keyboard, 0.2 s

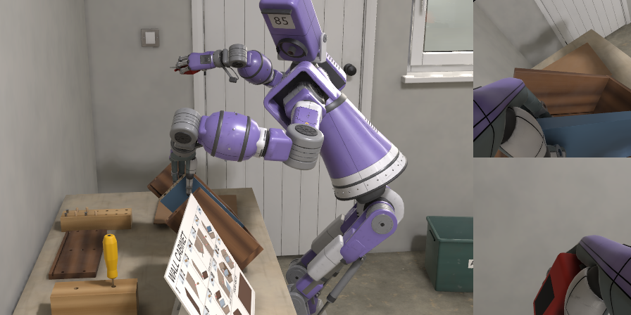R -190 400 2434, -54 34 77, -84 -16 -52, 33, tips -2 22 121, 24 65 124, 5 74 126, -14 67 122. L -132 577 1603, -1 100 0, 20 0 -98, 10, tips 16 -33 124, 20 -59 126, 5 -58 125, -12 -58 121. Base. Camera 791, 0 29 96, 100 1 0

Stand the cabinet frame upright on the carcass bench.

R> x15 L> d28 r8 w5 l2 x10
